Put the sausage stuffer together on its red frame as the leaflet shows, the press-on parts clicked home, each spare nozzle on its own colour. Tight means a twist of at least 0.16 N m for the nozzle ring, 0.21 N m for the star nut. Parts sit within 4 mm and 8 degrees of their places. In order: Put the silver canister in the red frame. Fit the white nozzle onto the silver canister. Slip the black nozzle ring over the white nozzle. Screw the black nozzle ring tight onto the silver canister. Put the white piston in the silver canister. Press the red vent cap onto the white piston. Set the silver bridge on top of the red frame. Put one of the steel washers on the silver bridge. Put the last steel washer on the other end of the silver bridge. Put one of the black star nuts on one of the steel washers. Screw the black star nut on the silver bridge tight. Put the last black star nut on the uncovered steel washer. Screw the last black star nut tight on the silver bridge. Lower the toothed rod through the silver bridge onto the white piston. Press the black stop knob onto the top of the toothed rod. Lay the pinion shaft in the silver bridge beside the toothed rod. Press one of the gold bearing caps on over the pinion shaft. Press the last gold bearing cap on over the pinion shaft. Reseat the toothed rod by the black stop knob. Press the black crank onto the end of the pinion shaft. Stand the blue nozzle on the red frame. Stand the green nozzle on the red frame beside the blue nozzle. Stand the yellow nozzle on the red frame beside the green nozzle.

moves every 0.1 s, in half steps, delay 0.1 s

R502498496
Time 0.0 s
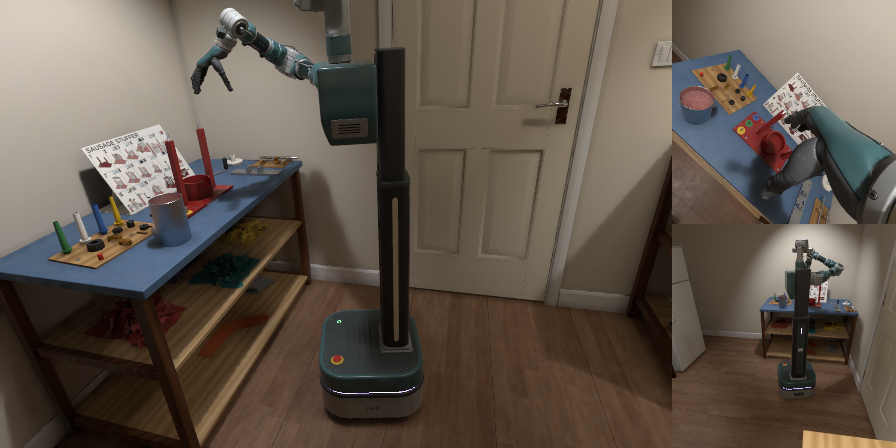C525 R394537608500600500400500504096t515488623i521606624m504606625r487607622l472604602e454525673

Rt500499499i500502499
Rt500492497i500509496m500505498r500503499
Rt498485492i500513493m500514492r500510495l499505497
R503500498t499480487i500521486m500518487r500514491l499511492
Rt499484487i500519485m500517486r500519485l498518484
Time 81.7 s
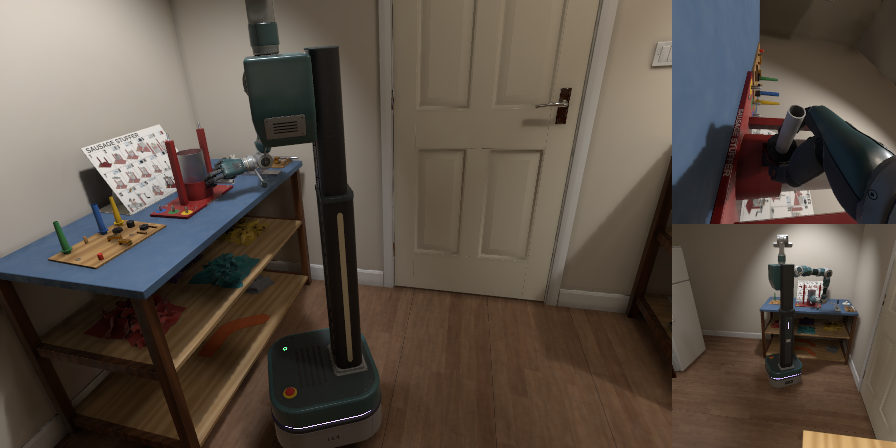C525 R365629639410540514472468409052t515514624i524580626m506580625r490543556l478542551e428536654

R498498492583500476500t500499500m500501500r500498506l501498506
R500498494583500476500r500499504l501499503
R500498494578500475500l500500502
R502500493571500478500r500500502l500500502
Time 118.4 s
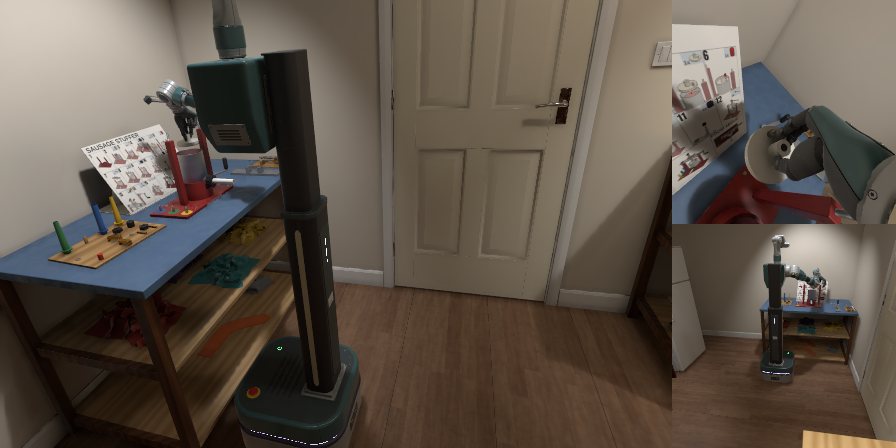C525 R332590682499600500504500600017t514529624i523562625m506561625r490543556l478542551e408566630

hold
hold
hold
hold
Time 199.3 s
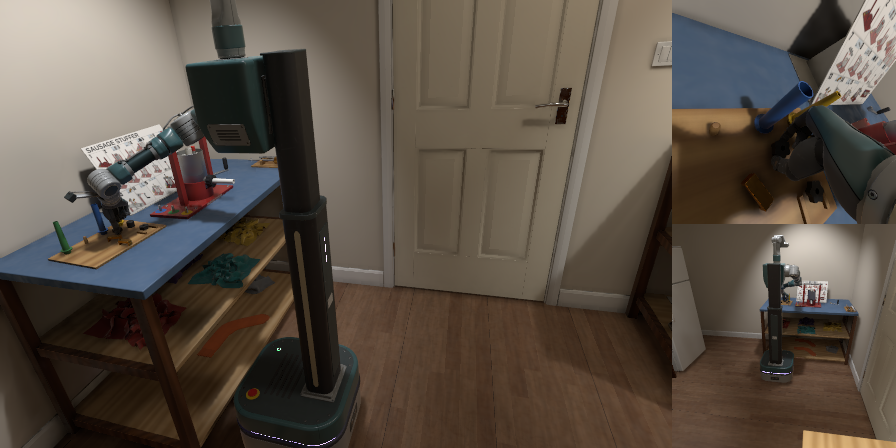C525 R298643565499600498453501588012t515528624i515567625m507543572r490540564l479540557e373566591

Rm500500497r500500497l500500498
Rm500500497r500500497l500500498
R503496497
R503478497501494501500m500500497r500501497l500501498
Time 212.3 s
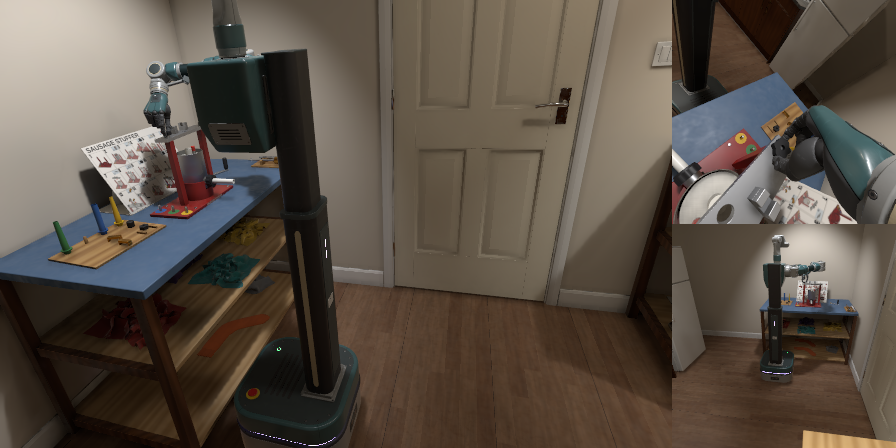C525 R338573620499600500492500400011t514529624i515567625m506544563r490542557l479541552e415522641

R501500499500610503500r500501499l500501499e599496522
R501500499500604503500
R501500499501596501500
R500500497500588500500
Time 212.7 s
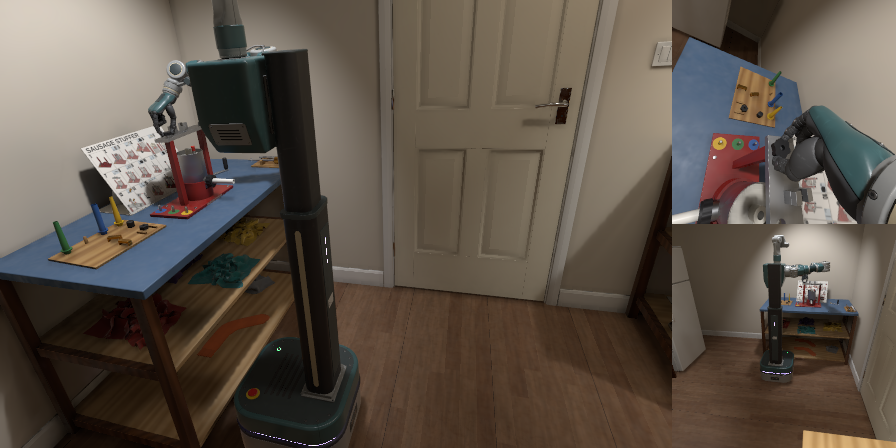C525 R338573620499600500425499434012t514529624i515566625m506544563r490543556l478542551e434521646

R500500497500584500500
R501500499500582503500
R501500499501582501500
R501500499500582500500
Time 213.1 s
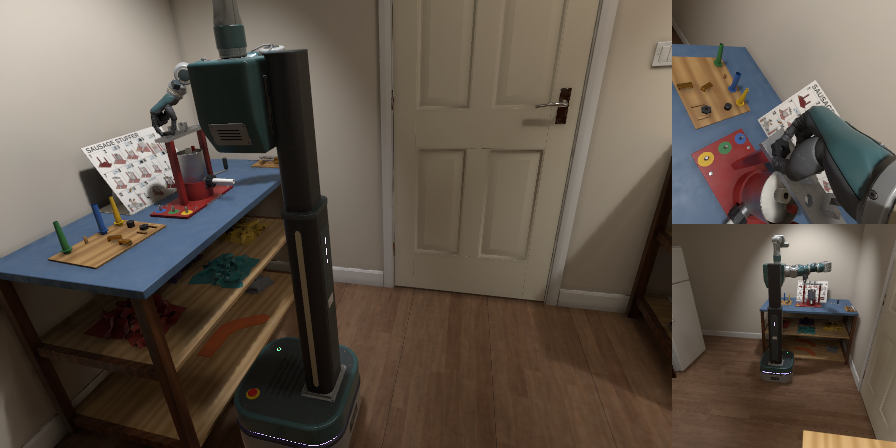C525 R339573620498600499401498489012t514529624i515566625m506544563r490543556l478542551e442521647

R500500497500586500500
R500500497500592500500
R500500497501600499500e432472489
R500500497501606499500
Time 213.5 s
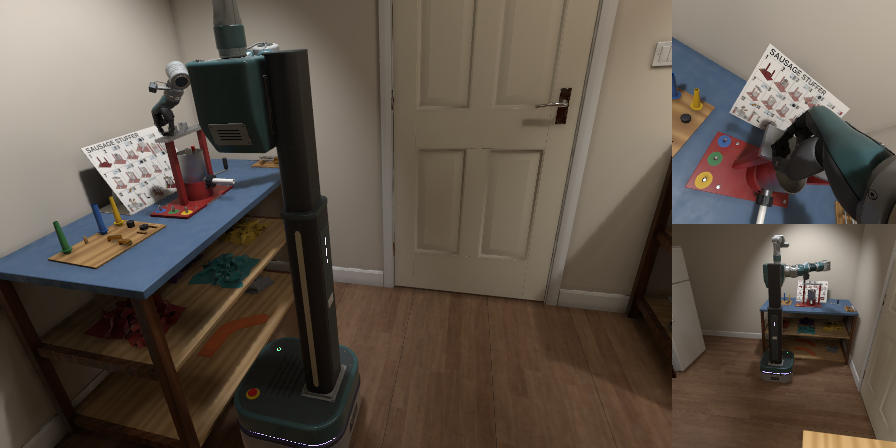C525 R339573620499600499414500550012t514528624i515566625m506544563r490543556l478542551e437519646

R500500497501610499500e401470473
R501500499501612499500
R503500497501610499500e405484463
R503500497501596499500t504521493i503481494m500501500
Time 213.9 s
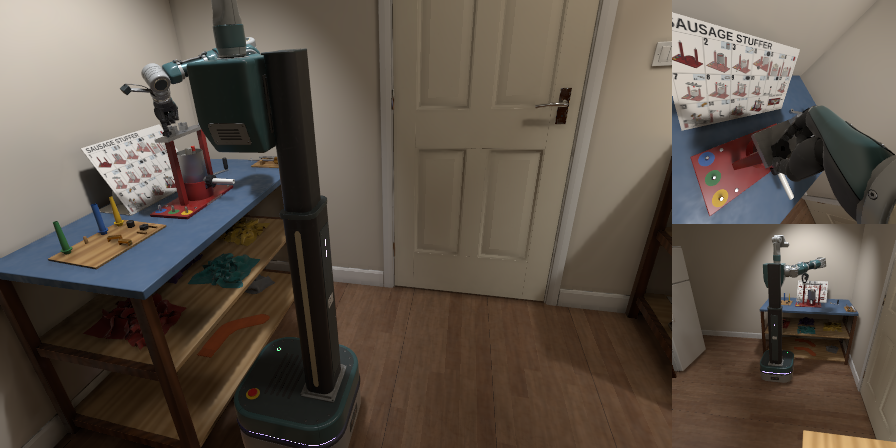C525 R338573620499600499475501597012t513528624i515565625m506544563r490543556l478542551e418513641

R503500497501574499500t503515496i502487496e440490469
R503500497500542497500t501504499i501496499m500499500
R503500497499514499500t500499500i500501500m500499500
R503500497499500499500t500499500i500501500
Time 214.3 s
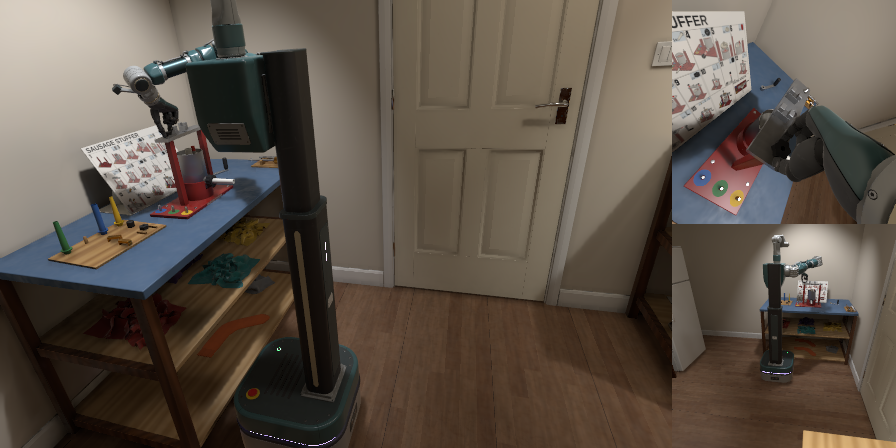C525 R338573620499600499519501598013t513527624i515566625m506544563r490543556l478542551e405511635

R503500497500490500500t501498500i500502500
R501500496500466500500t500498500i500502500
R501498496500438500500t501494500i500506500m500500502r500499502l500499501e544500521
R501498499500412500500i500506500m500500506r500499504l500498504
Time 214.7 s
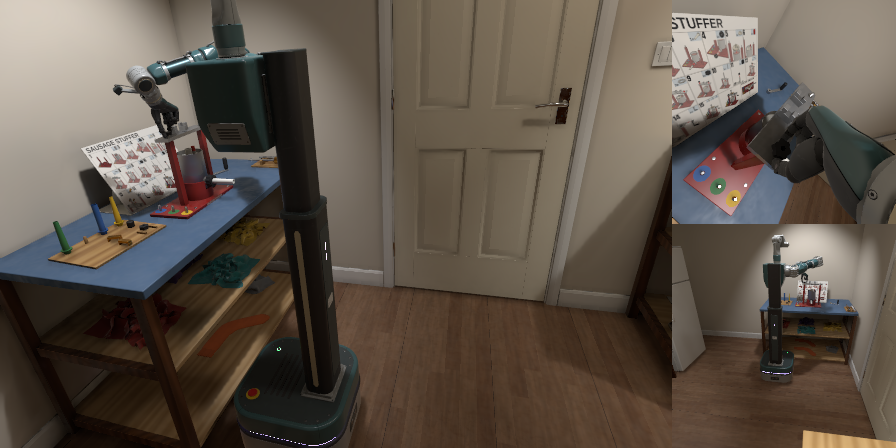C525 R338574620500600499503501600017t513524624i515569625m506544563r490543556l478542551e407511636

R503498497500396500500t501496500i500504500m500499508l501497504e592510537
R503498497499390501500t501499500m500499507r500499506l501499505
R501498499499390501500m500500505
R501500499500394503500r500499505l500500502
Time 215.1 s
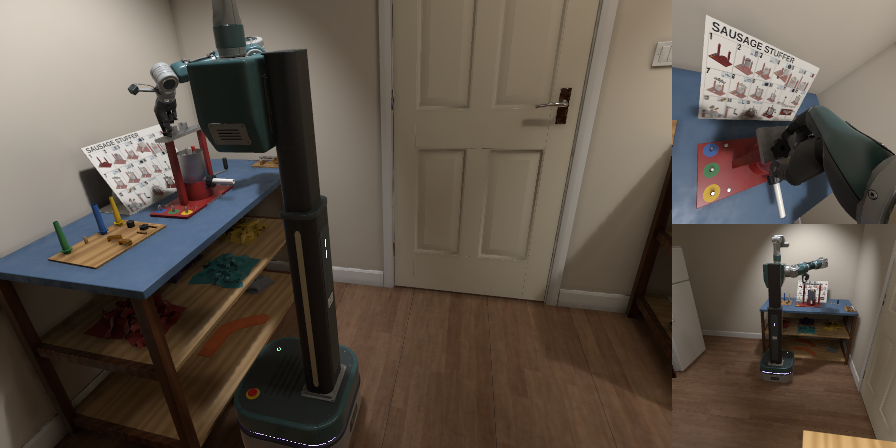C525 R339573620500600499434501575024t514520624i515574625m506543571r490541562l479539556e424513643

R500500497500398503500m500500502r500500502l500500502e576526513
R500498497499406501500m500500501r500500502
R499496499499414501500l500500502
R500498497499418501500
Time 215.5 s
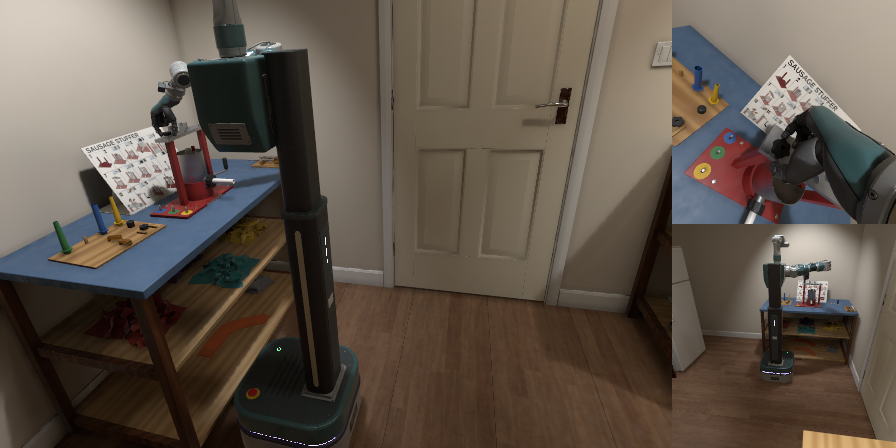C525 R339573620500600500401500513024t515520624i515574625m506543574r490540565l478539558e440518646

R500498497499418501500
R500498500499420501500
R500498500499418501500
R500500497499414501500
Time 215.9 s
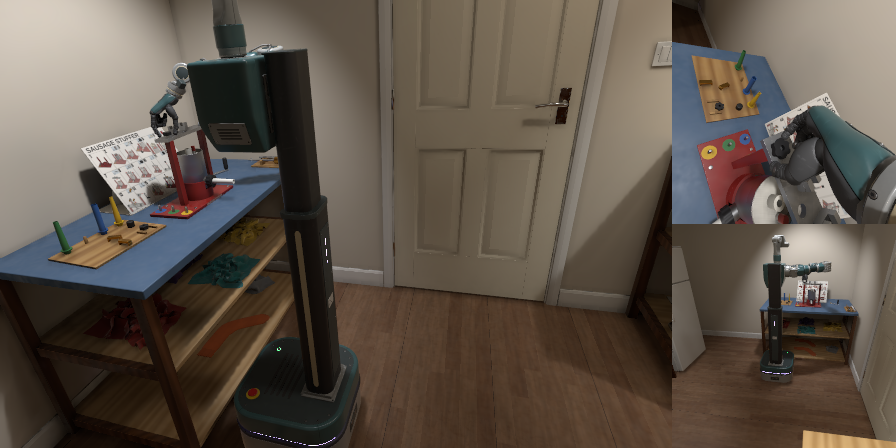C525 R338573621499600500410499456024t515520624i515574625m506543574r490540566l478539559e441521647

R501498496500408500500
R501498496500400500500
R501498496500392500500e406500481
R500500494500388500500
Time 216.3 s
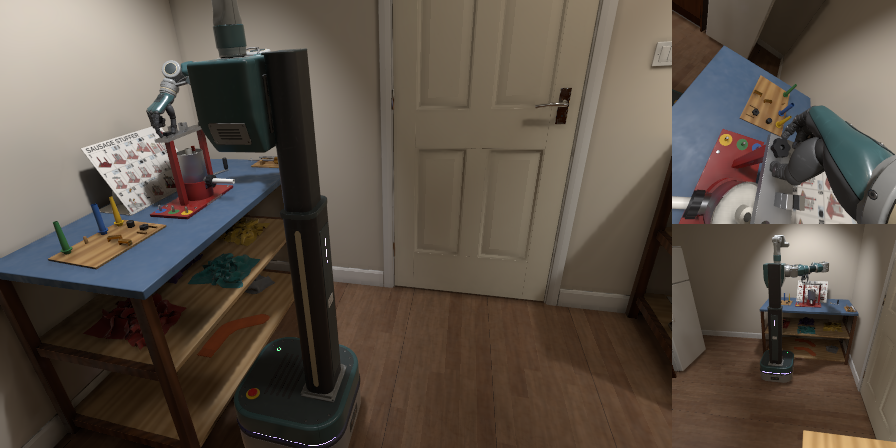C525 R338573621498600500459499409024t515520624i515574625m506543574r490540566l478539559e429522646

R500500494500388500500e395500464
R501500496501388499500
R503498497501392499500t500503500i500498500e405496454
R503498497501404499500t500505500i500496500
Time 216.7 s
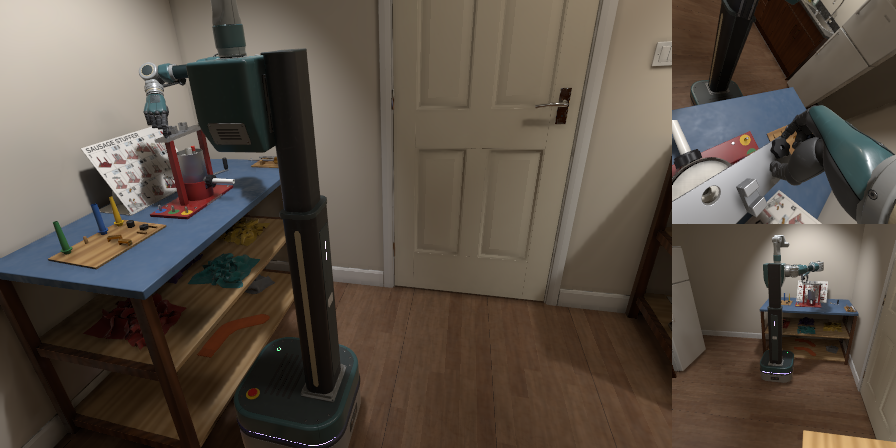C525 R338573620498600498538499407024t515520624i515574625m506543574r490540566l478539559e409522639

R503498497501424499500
R504498499503456497500t500504500i500496500
R503498500504484499500t500504500i500496500
Rt500504500i500496500
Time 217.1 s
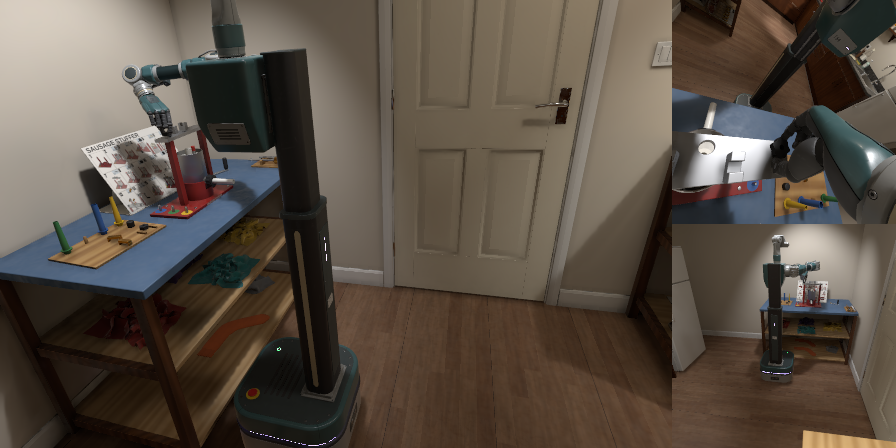C525 R338573620499600498574499433016t515525624i515570625m506543574r490540566l478539559e398522633

Rt501504500i500499500
R503500497500504500500t501504499i501495499
R503500497500528500500t502512497i502487497m500500498r500500498l501500498e514500508
R504500499500558500500t502519494i503480494m500500497r500500497
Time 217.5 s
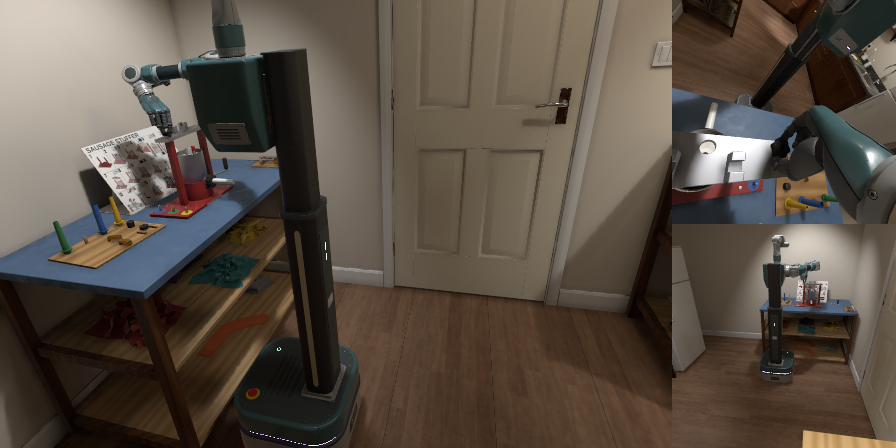C525 R338573620499600498573500431014t515527624i516568625m506543574r490540566l478539559e398522633

R503498500501586501500t502520494i502481494m500500497l501501497e557504533
R503500500501604501500t503521494i502480494m500500497r500500497
R501498499500612500500t505520494m500500497r500500497l501500498e589500540
R501498499500612500500m500500497r500500497l500500498
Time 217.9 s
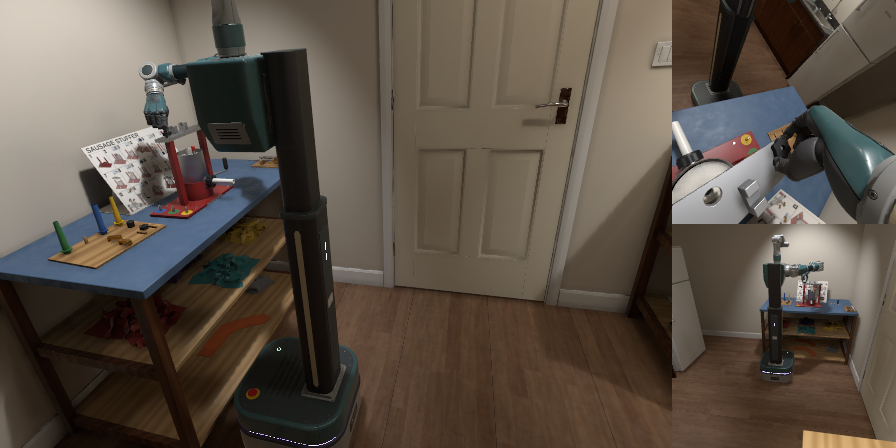C525 R338573620499600500517500401011t513529624i516566625m506543570r490540562l479540556e409522639

R501500499500612500500m500500497r500500497l500500498
R503500497500612503500e602500525
R503498497500606503500m500500497r500501497l500501498
R503498497500598503500
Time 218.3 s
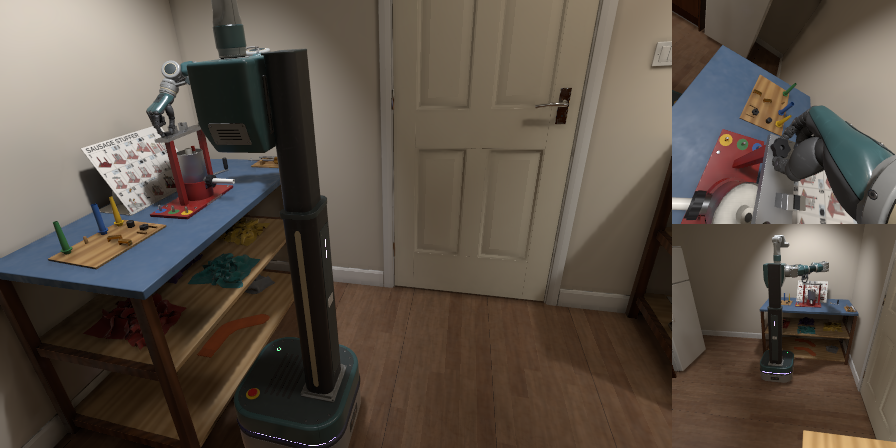C525 R338573621499600500440499420012t514529624i516566625m506543566r490540559l479540554e429522645

R503500497499592501500
R501498496501586501500m500501498r499501499l500501498e535492501
R501498496501580501500
R501500496501580501500
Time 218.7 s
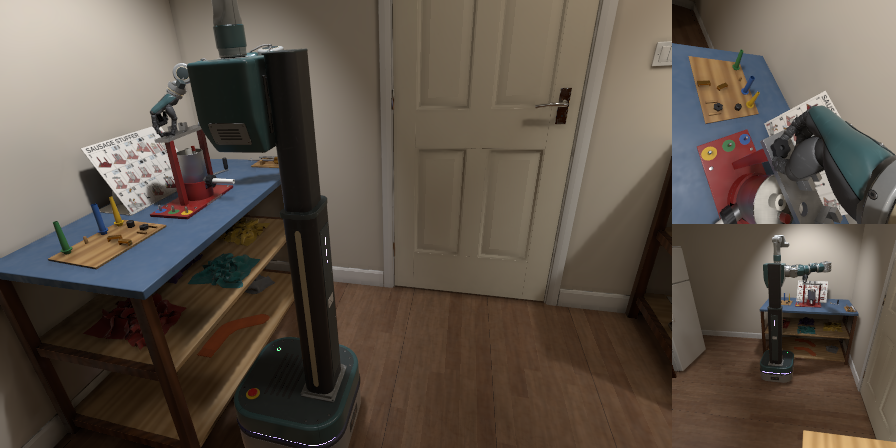C525 R338573620499600500404499472012t514528624i516566625m506544564r490542557l478542551e441521647

R501500496500582500500m500501499r500501499
R501500496501584499500
R501500496503592500500
R501500496503598500500
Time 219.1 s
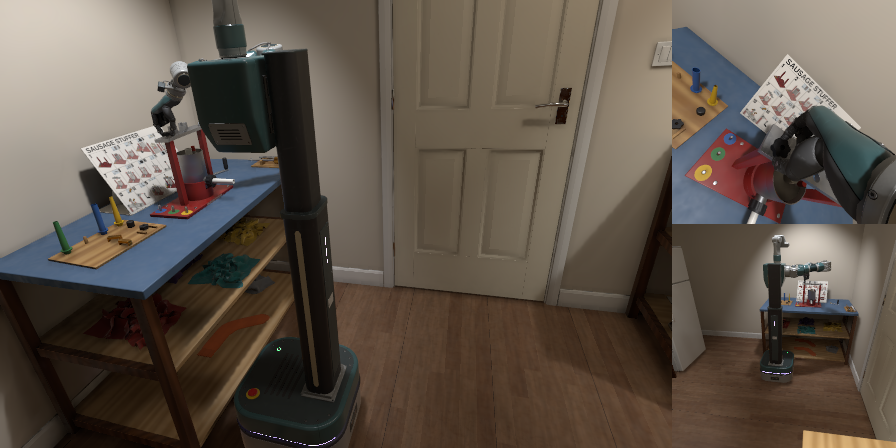C525 R339573620499600499405500531012t514528624i515566625m506545562r490543556l478542551e440519646

R500498497501604499500e418472484
R500500497501610499500
R499500496501612499500e394474466
R499498496501610499500t505522493
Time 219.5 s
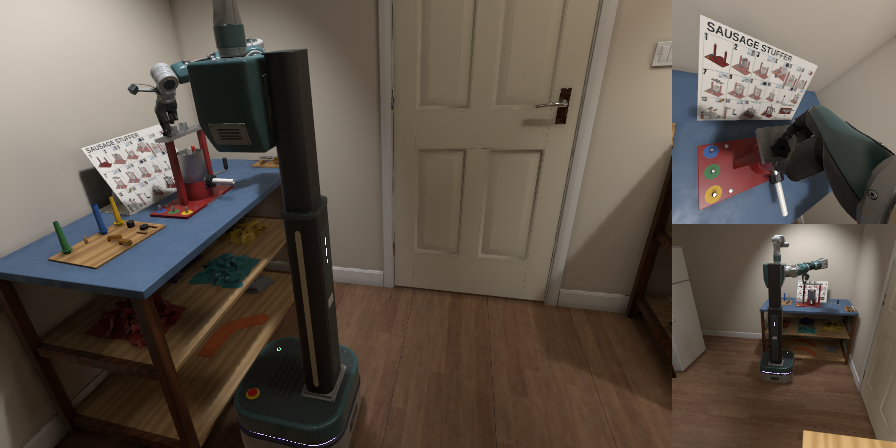C525 R339573620499600498453501588013t514528624i515566625m506545562r490543556l478542551e424514643

R500498497503598497500
R500498497503580497500t505517495i502485495e435490467
R500498497501548499500t502507499i501494499
Rt500499500i500501500
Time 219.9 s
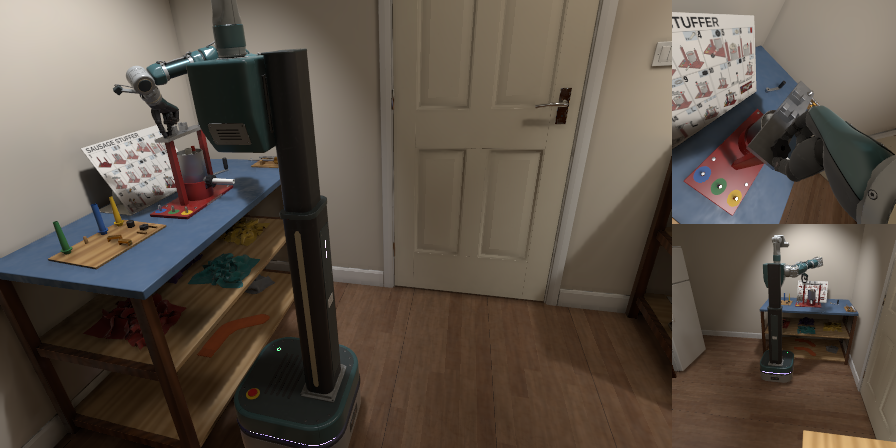C525 R339574620499600499516501599013t513528624i515566625m506545562r490543556l478542551e407512636

Rt500499500i500501500
R501500496500494500500t501499500i500502500
R501500496500470500500t501498500i500502500
R503498497500442500500t501495500i500505500m500500501r500500501l500500501e544494521
